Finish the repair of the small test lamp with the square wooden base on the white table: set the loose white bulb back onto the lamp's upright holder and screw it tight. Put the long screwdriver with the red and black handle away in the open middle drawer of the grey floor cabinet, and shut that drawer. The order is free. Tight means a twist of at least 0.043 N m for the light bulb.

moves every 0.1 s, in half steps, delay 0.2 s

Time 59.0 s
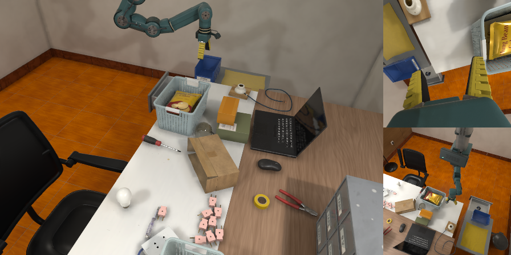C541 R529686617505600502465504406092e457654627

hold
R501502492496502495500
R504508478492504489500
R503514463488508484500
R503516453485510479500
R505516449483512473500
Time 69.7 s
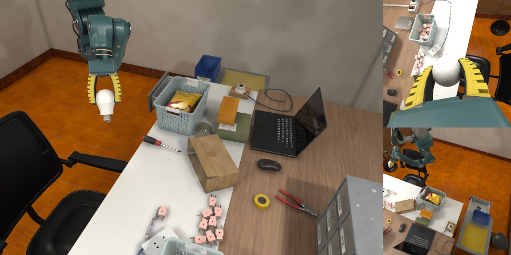C541 R445636427511579439402500482053e424647506

Re518526474
Re514520482
Re513518483
Re513518483
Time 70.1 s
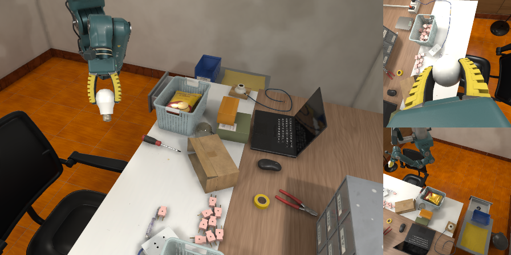C541 R445635427511579439402500482053e425649505

hold
B497502503
B493506509
B489512517
B484516523
B479521529
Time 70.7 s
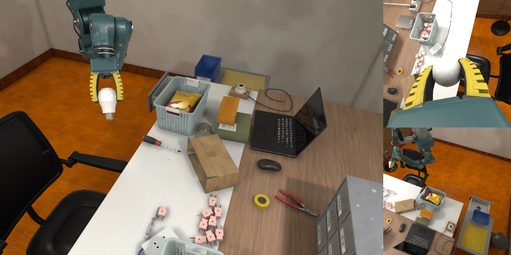C541 R448635430512579440402500481053e426649506

B475526535
B471531541
B469536546
B467542550
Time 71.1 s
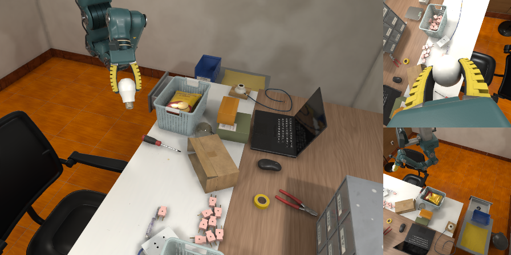C541 R461635447517579441404500471053e431649520

B465547554
B464551558
B465556561
B467560563
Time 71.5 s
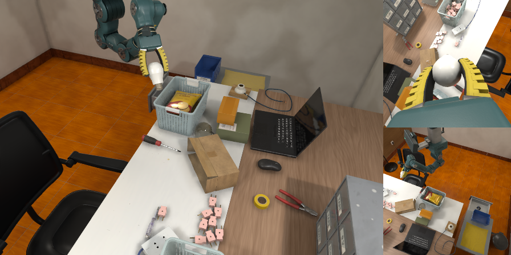C541 R482635478526579444410500457053e441649545

B468563564
B471565565
B474567565
B478567564
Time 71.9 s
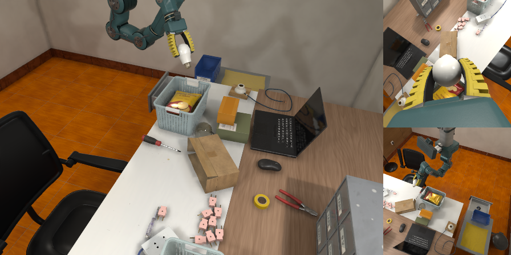C541 R506636521536579450420500440053e452649577

B482566563
B485564561
B489561558
B493557554
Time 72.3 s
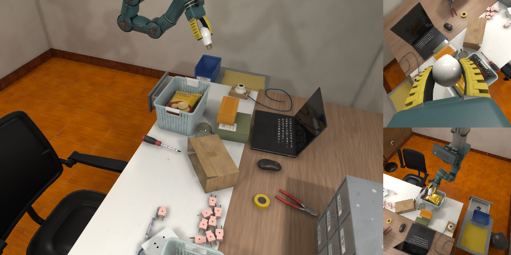C541 R528635566545579458433500426053e463649612

B496553550
B498548546
B500542541
B501535535
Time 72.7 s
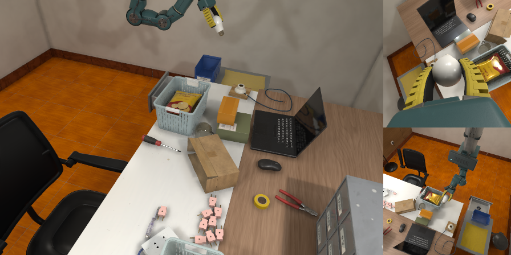C541 R543635605552579466446500416053e472649641

B501529529
B502522523
B502516516
B501509509
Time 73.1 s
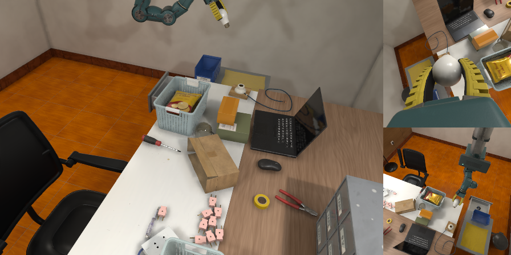C541 R551636630555579472454500411053e476649659

hold
hold
hold
hold
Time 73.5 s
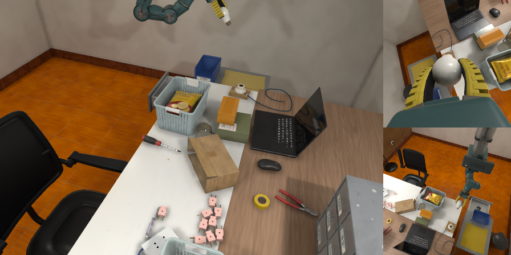C541 R553635635556579473457500410053e478649665

hold
R500504500
R500512500e500512500
R500524500e502524499
R500534500e500534500
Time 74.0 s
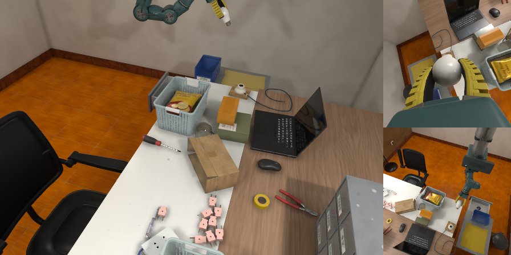C541 R553636635556579473457500410053e478649664

R500540500e497540500
R500550500e494546499
R500550500e496548501
R500546500e500546500
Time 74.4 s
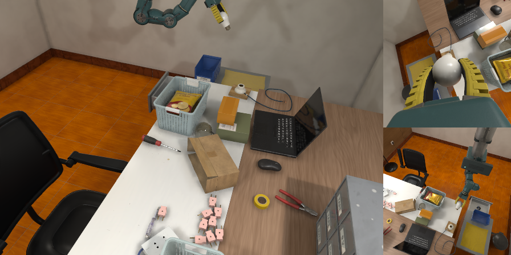C541 R553643635556579473457500410053e477656665

R500542500e502544499
R500542500e500542500
R500542500e500542500
R500542500e500542500
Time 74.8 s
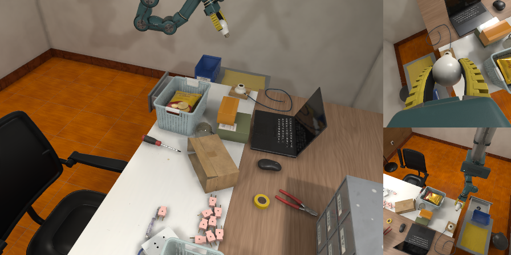C541 R553654635556579473457500410053e477666665

R500538500e500540500
R500536500e500538500
R500538500e500538500
R500538500e500538500
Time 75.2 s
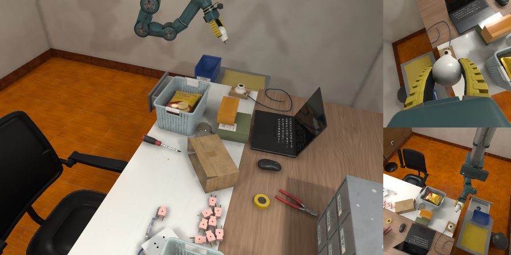C541 R553663635556579473457500410053e477675664

R500538500e500538500
R500538500e500538500
R498536501e500538500
R500536500e500538500
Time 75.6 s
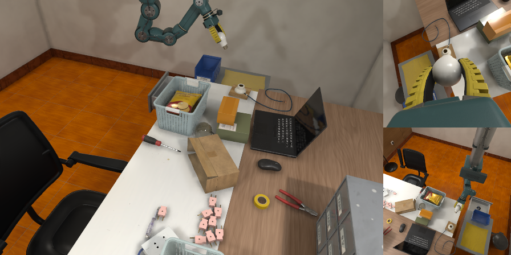C541 R553671635556579473457500410053e477684664

R500536500e500536500
R500536500e500536500
R500534500e500536500
R500530500e504532499
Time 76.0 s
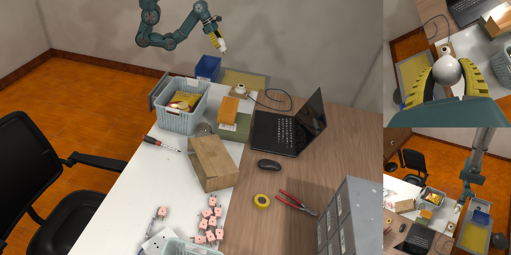C541 R553679635556579473457500410053e477692665

R500520500e507526500
Re507514500
hold
hold
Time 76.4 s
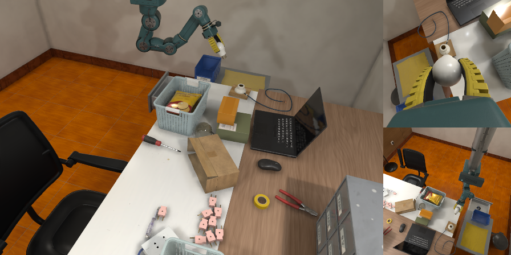C541 R553685635555579473457500410053e478699665

hold
hold
R521514492504500509500e530496493
R545530487510502520500
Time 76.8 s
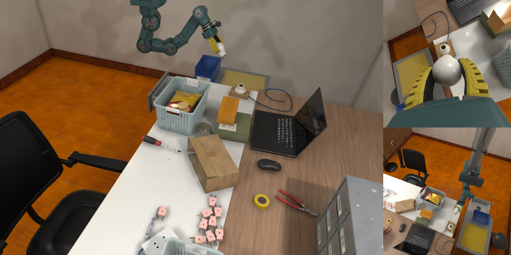C541 R553685635556579473457500410053e478699665

R566538482514502527500
R572542480517502530500
R575546477516502533500
R576546479515502531500
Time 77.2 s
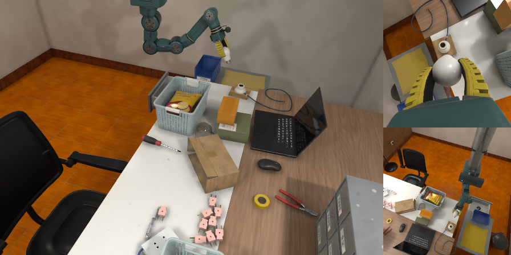C541 R563692632541589480456500410053e488695662

R573544481516502528500
R567542481514502527500
R560538484513500525500
R551534485511500522500
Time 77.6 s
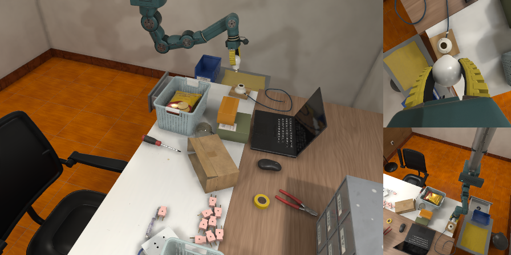C541 R579702627518598491454500411053e505682657

R543534488509502519500
R531542492507502512500
R521550495
R510554497501500502500
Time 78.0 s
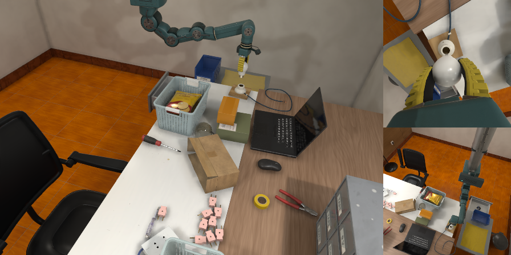C541 R589710624501600499453499412053e520667652

R504548499
R503530500
Re497530502
R500500500
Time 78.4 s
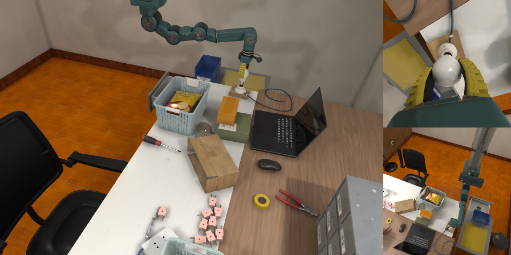C541 R591720624499600500453500412053e523667651

Re497514500
hold
hold
hold
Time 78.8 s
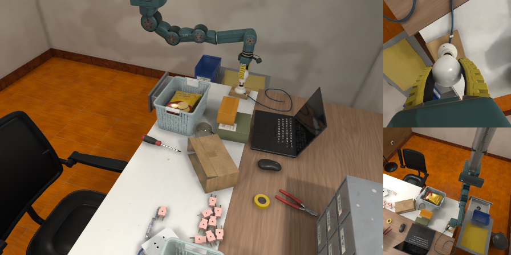C541 R591721624499600500453500412053e523670651

R500502500
R500506500
R499508498
R500510497
R502510499
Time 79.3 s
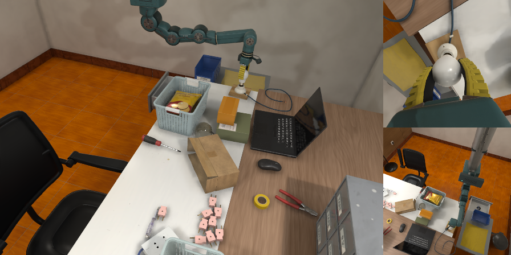C541 R591722624499600500453500412053e523671651

R500510500
R500510500
R500510500
R500510500
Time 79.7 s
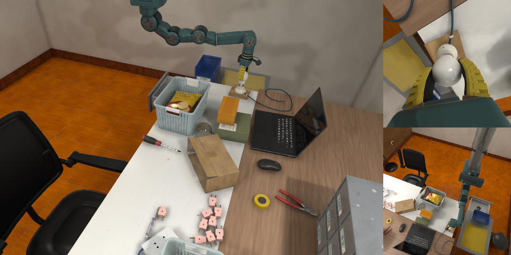C541 R591724623499600500453500412053e522672651

R498510501
R498510501
R500510500
R502508499
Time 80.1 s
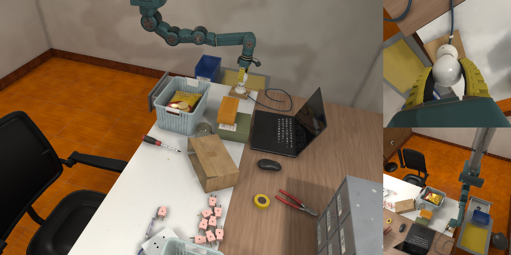C541 R591726623499600500453500412053e522673651

hold
R500502500
hold
hold
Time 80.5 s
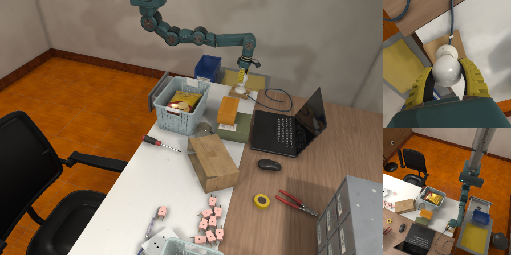C541 R591727623499600500453500412053e522673651

R500502500500508500500
R500504500500528500500
R500506500500554500500
R500506500500582500500
R500508500500598500500
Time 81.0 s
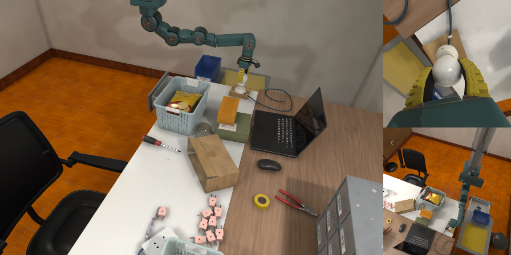C541 R591727623499600500445500416053e522674651

R500508500500604500500
R500506500498606501500
R500506500498608501500
R500508500500606500500
